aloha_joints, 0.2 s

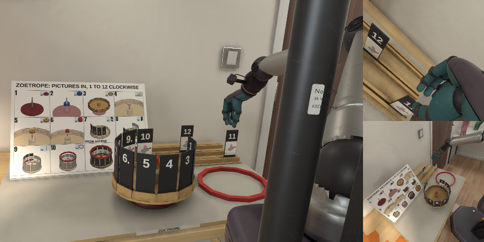R joints 28 51 50 74 -35 35 -6, 707 56 164, 0 -1 -100, 90 43 -1, 18, tips 15 30 124, 21 63 125, 4 63 125, -13 64 121, -28 66 109. Torso joints 667. Base. Camera -407 314 460, 96 -7 -26, -5 -100 8
[0.494, 0.897, 0.866, 1.283, -0.616, 0.619, -0.105, 0.18, 0.015, 0.030, 0.124, 0.021, 0.063, 0.125, 0.004, 0.063, 0.125, -0.013, 0.064, 0.121, -0.028, 0.066, 0.109, 0.667, 0.000, 0.000, 0.000]

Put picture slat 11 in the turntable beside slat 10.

[0.495, 0.901, 0.864, 1.290, -0.618, 0.606, -0.104, 0.18, 0.015, 0.030, 0.124, 0.021, 0.063, 0.125, 0.004, 0.063, 0.125, -0.013, 0.064, 0.122, -0.027, 0.066, 0.109, 0.667, 0.000, 0.000, 0.000]
